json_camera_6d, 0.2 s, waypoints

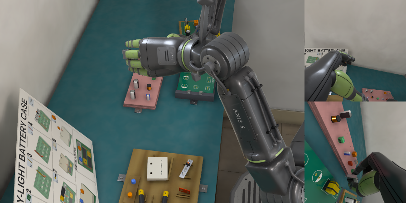R 85 -163 1505, 15 4 99, -98 -10 16, 2, tips 15 33 124, 17 57 126, 7 44 64, -9 41 57, -22 41 51. L 9 -120 909, -4 -20 98, 99 -10 1, 96, tips 15 12 123, 21 -106 124, 4 -106 125, -13 -107 122, -28 -104 102. Base. Camera 1022, -5 -70 -71
{"right": {"position": [0.085, -0.163, 1.505], "rotation": [-0.104, 0.994, -0.029, -0.983, -0.099, 0.155], "gripper": 0.002, "thumb": [0.015, 0.033, 0.124], "index": [0.017, 0.057, 0.126], "middle": [0.007, 0.044, 0.064], "ring": [-0.009, 0.041, 0.057], "little": [-0.022, 0.041, 0.051]}, "left": {"position": [0.009, -0.120, 0.909], "rotation": [-0.095, -0.974, -0.207, 0.995, -0.100, 0.015], "gripper": 0.096, "thumb": [0.015, 0.012, 0.123], "index": [0.021, -0.106, 0.124], "middle": [0.004, -0.106, 0.125], "ring": [-0.013, -0.107, 0.122], "little": [-0.028, -0.104, 0.102]}, "base": [0.000, 0.000, 0.000]}

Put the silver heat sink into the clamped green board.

{"right": {"position": [0.118, -0.161, 1.509], "rotation": [-0.100, 0.995, -0.029, -0.982, -0.094, 0.164], "gripper": 0.000, "thumb": [0.016, 0.042, 0.121], "index": [0.018, 0.047, 0.122], "middle": [0.007, 0.045, 0.063], "ring": [-0.010, 0.041, 0.057], "little": [-0.021, 0.041, 0.051]}, "left": {"position": [0.009, -0.120, 0.909], "rotation": [-0.096, -0.974, -0.206, 0.995, -0.101, 0.014], "gripper": 0.096, "thumb": [0.015, 0.012, 0.123], "index": [0.021, -0.106, 0.124], "middle": [0.004, -0.106, 0.125], "ring": [-0.013, -0.107, 0.122], "little": [-0.028, -0.104, 0.102]}, "base": [0.000, 0.000, 0.000]}
